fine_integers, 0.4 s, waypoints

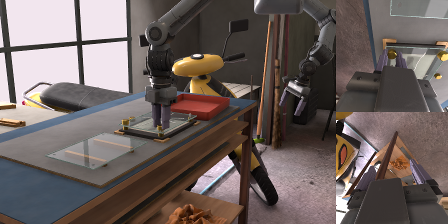R -68 -121 832, 30 0 -95, -73 65 -23, 94. L 280 621 922, 0 0 -100, 95 -30 0, 26. Base. Camera -167 1670 1260, 36 -90 -25, -93 -37 0
-6763,-12115,83209,-11977,25995,-1859,9400,28038,62147,92152,-25286,-18606,-15,2573,0,0,0

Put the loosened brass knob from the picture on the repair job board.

-6713,-12102,83211,-11975,25992,-1860,9400,28138,62166,92145,-25575,-18257,42,3791,1,-13,2
